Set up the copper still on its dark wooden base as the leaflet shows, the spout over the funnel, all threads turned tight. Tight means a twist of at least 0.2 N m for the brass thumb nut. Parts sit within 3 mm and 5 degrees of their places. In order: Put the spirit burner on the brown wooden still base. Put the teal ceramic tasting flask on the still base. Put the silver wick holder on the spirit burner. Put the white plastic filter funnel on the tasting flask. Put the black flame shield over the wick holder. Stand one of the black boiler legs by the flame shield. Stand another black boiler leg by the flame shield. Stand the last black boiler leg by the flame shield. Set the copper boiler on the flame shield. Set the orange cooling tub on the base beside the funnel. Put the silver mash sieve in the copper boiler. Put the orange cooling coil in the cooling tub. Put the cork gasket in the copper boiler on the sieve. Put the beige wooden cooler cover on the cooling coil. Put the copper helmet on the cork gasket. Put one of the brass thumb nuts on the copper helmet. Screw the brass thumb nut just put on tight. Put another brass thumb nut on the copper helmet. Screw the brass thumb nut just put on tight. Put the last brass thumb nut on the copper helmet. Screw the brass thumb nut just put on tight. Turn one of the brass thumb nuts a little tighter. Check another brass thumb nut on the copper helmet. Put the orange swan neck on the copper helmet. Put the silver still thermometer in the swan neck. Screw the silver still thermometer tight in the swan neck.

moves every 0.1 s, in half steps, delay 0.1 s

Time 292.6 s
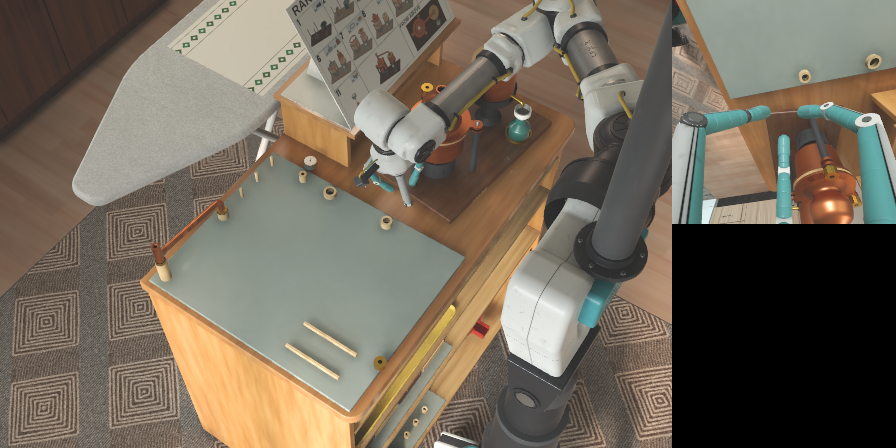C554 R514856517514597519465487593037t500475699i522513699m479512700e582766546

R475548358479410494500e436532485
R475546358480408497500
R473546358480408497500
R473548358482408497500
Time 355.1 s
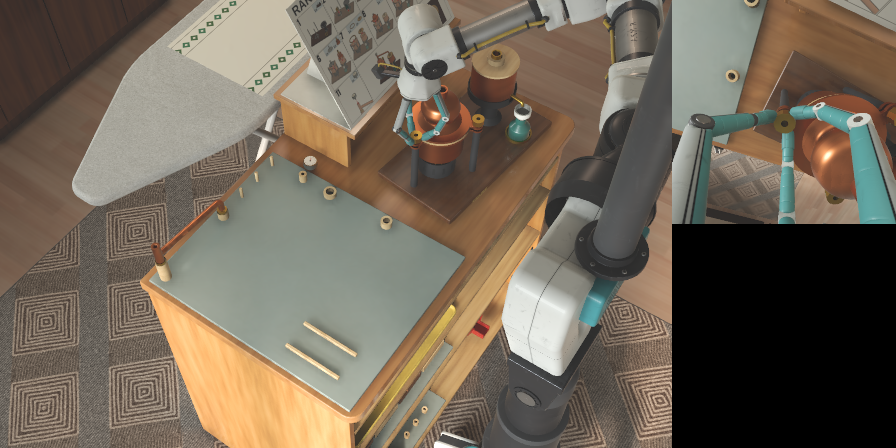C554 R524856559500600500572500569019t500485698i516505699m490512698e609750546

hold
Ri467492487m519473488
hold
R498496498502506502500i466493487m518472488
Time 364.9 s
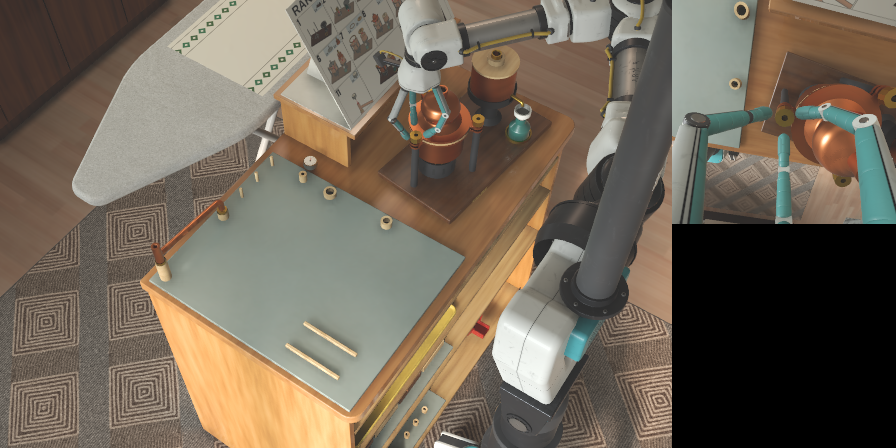C554 R524851559499600500582501558033t500477700i519512700m480511700e615769545

R500498498e502542500
Re502538500
Re502532500
hold
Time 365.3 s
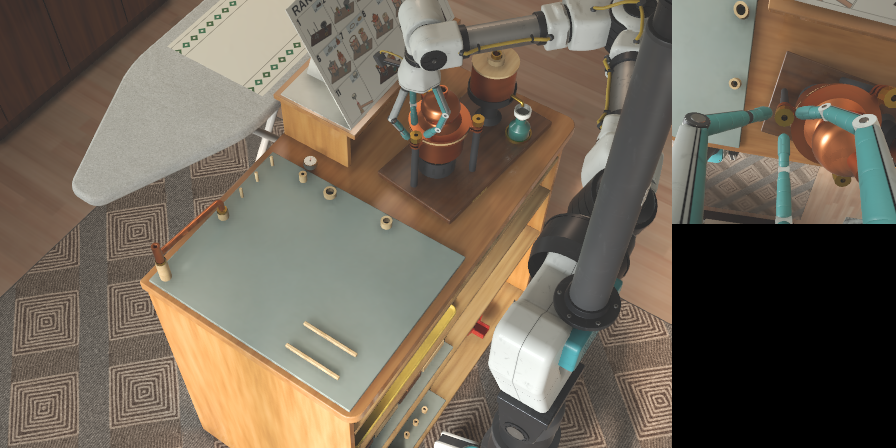C554 R524850559499600500582501558033t500477700i519512700m480511700e615775545

R501500496e502516500
Re500510500
R501500496
hold
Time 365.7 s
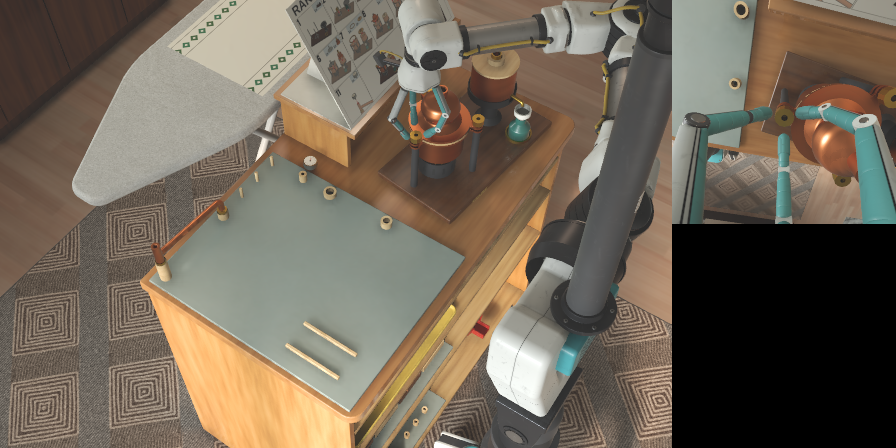C554 R524851559500600500582500558033t500477700i519512700m480511700e615776545

hold
hold
R481492491502492500500
R458488485502482500500t500498500i502501500m498501500
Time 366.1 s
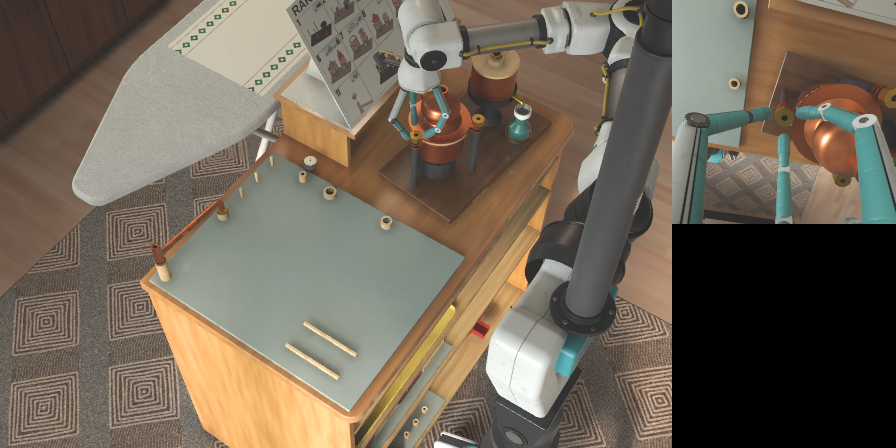C554 R523850559499600500581500558033t500477700i519512700m480511700e614776545

R421484475504466503500t500497500i503501500m497502500
R390484465503452505500
R369484458505444505500
R360484454505438505500
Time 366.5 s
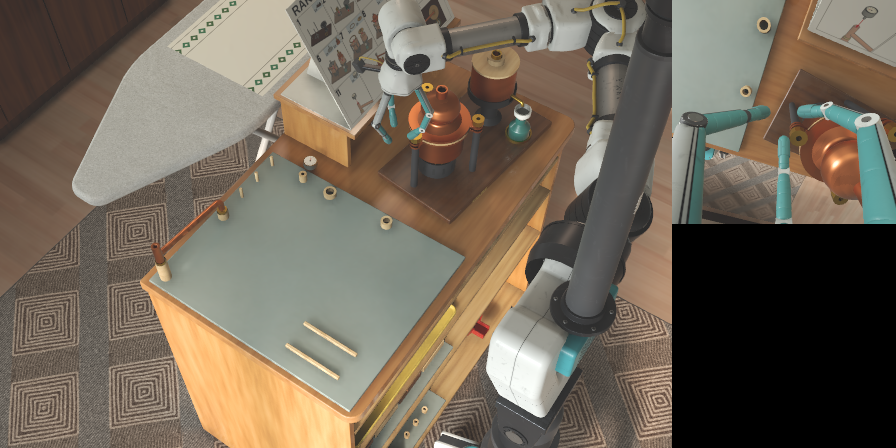C554 R509848555498600501567500574039t500474700i522513700m478513700e602773547

R358486454507438505500e377480506
R358488454505436507500e378484500
R358492454505436507500e379488494
R356494454507436507500e378492488
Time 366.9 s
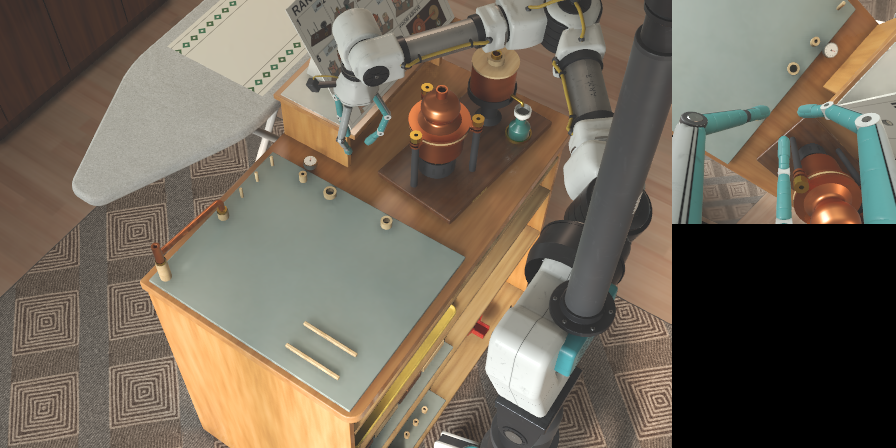C554 R486847548495600503538499593039t500474700i522513700m477513700e582770547

R355500456507436505500e377498482
R355506456509436506500e372500475
R357512456509436506500
R358516454509436506500
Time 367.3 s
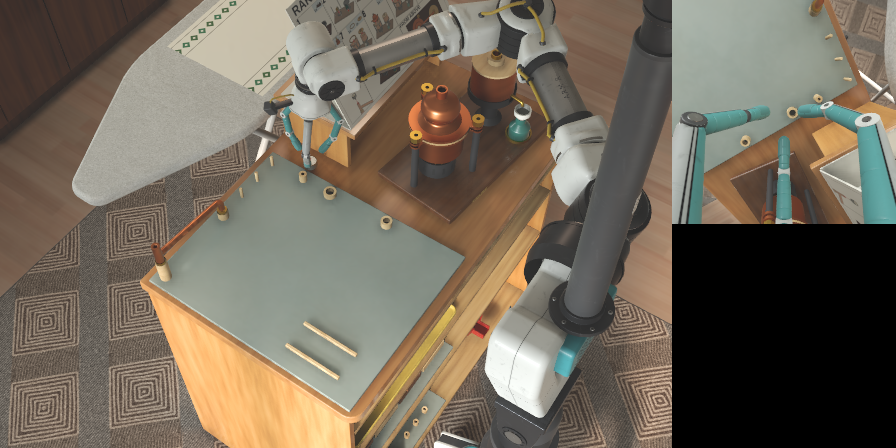C554 R463848542491600504504496600039t500474700i522513700m477513700e562769544

R360522454509436506500
R359528456509436506500
R361534457511436506500
R361538457511436506500e383534436
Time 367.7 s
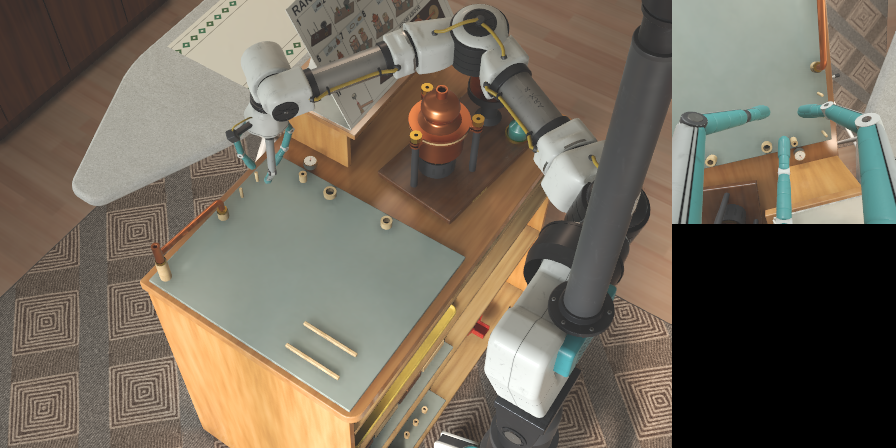C554 R441852535487599505470492595039t500474700i522513700m477513700e542773536

R363540457513436504500e381532423
R363542457513436504500
R363542457513438504500
R367546458511440506500
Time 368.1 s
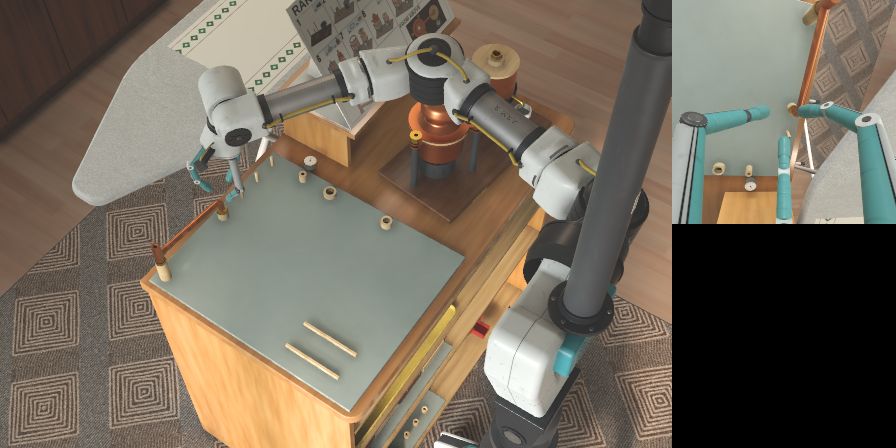C554 R419858529484599506440486578039t500474700i522513700m477513700e523779523

R389558463509448506500
R416570472509460506500
R450572482508474503500
R475560490
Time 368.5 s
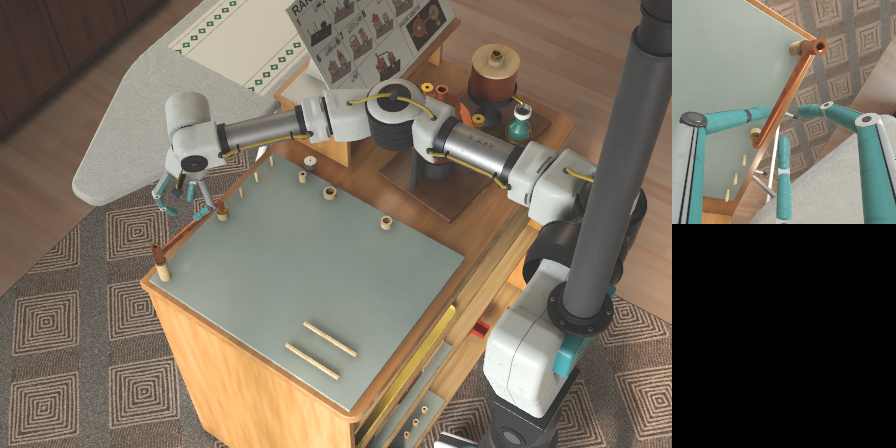C554 R403869524481598506423482561039t500474700i522513700m477513700e509788507

R492538497
R498520498
R502506498
hold
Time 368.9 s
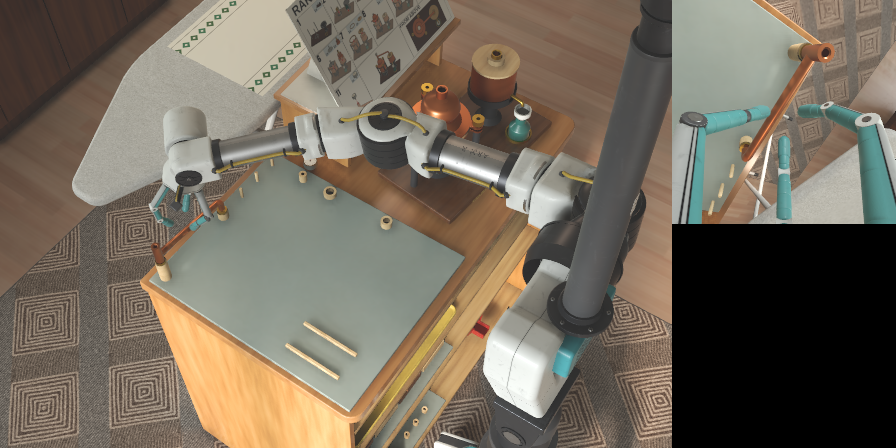C554 R402874524480598506422481559039t500474700i522513700m477513700e507791504

R503498496
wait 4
R505498495
hold
hold
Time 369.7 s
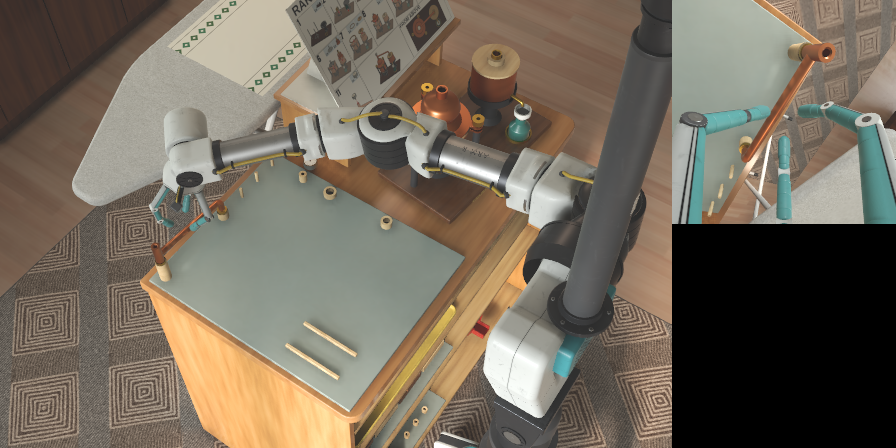C554 R402874524480598506422480559039t500474700i522513700m477513700e508791505

R503496496
hold
hold
R501512496
R501526496498500502500
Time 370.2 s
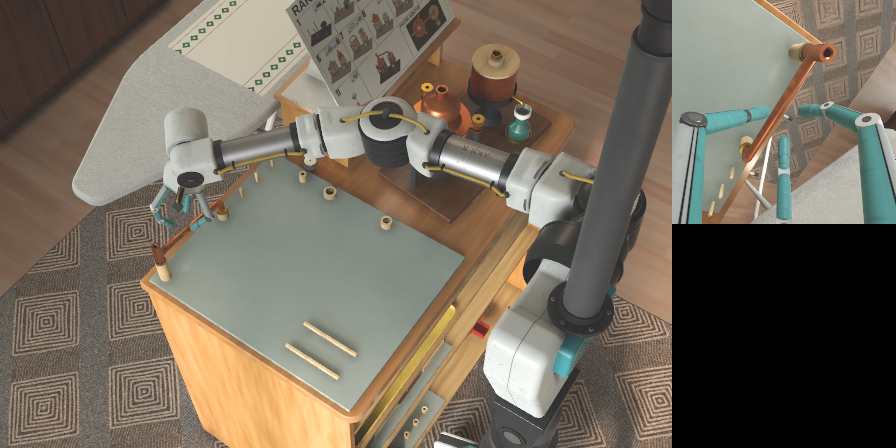C554 R402874524480598506422480559039t500474700i522513700m477513700e508791505

R503538494
R503536496
R505526497500500500500
R503514496
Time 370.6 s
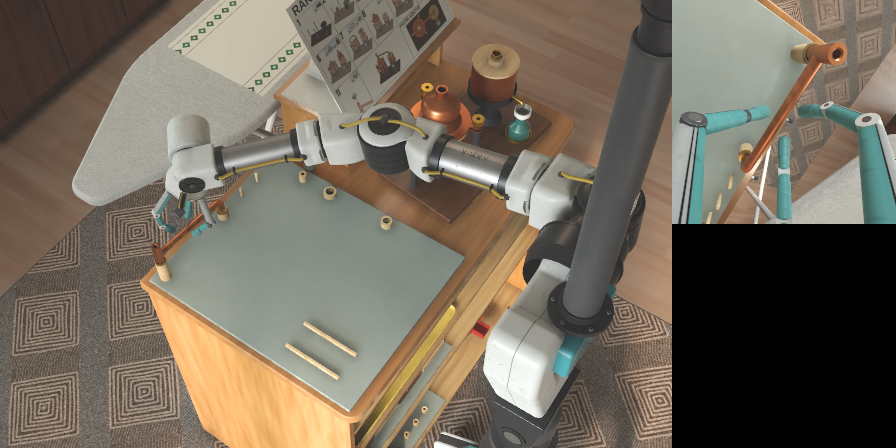C554 R402880524480598505422481559039t500474700i522513700m477513700e507795504

hold
Rt500503500i497498500m503498500
Rt500509500i492496500m508496500
Rt500512500i489494500m511494500
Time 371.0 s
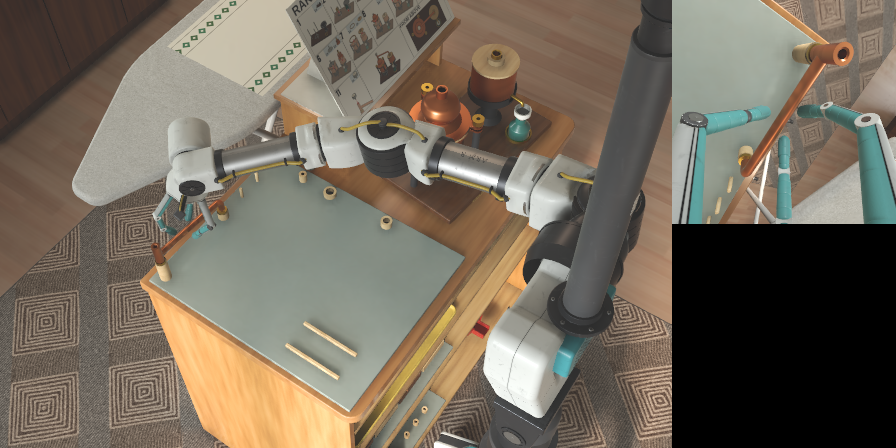C554 R402881524480598505422481559032t500478700i519511700m481511700e507795503

Rt500503499i495497499m504497499
Rt500510496i487492495m513492495
Rt500517494i480488491m520488491
Rt500521493i476486489m523486490
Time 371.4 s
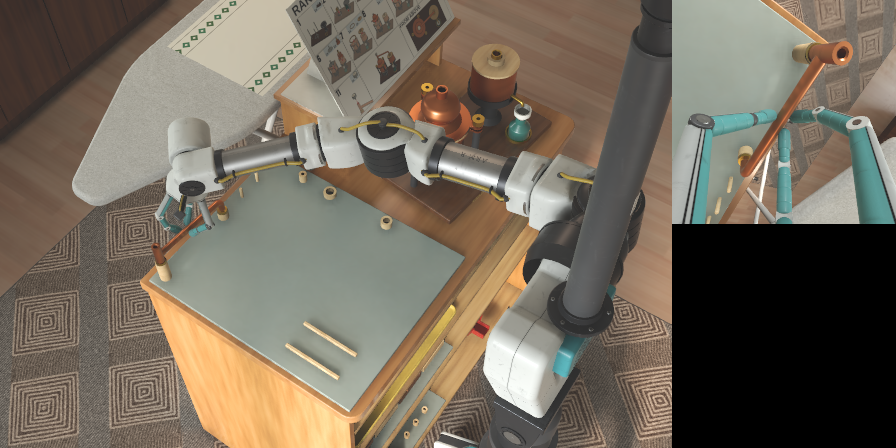C554 R402881524480598505422481559010t500484698i506507697m494506697e507795503

Rt500521492i485486492m514487493
Rt500522492i487485493m513486493
Ri488485493m512486493
Rt500520493m512485493
Ri489484493
hold
Ri490483494m511484494
hold
R503494496e496496497
R503484496t500521492i491483493m509484493
R503468496
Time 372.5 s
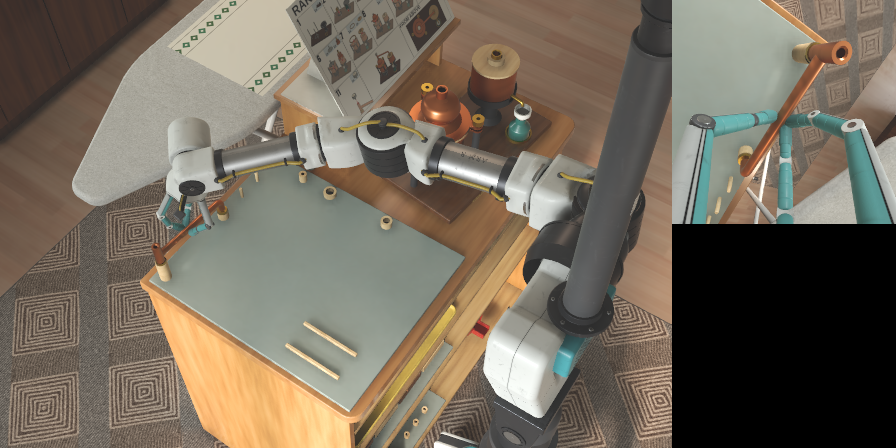C554 R402881524480598505422481559007t500484699i504505697m495505697e507795504

R503450496i492483494m508485494
R507436497t500521493i484489492m516489492
R526420500
R550408506e553440572
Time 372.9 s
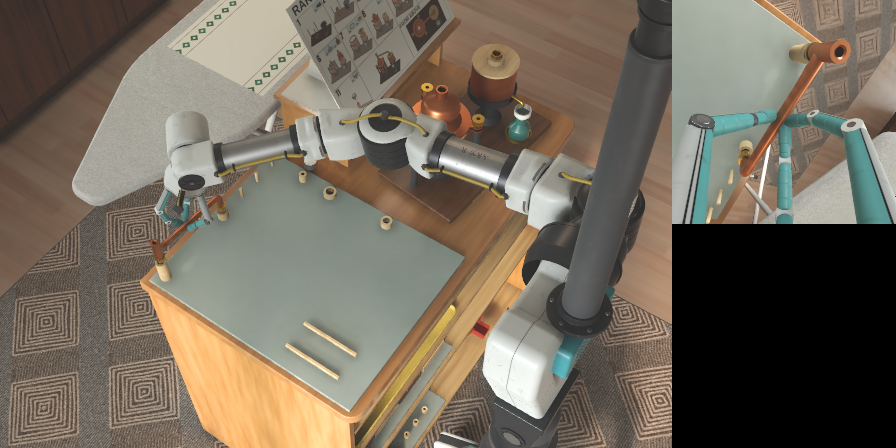C554 R402874524480598505422480559007t500484699i504505697m495505696e509790507

R583408516500502500500i484487491e584434601
R610416522e609438612
R628428525498504500500e622446610
R635432527e624450598
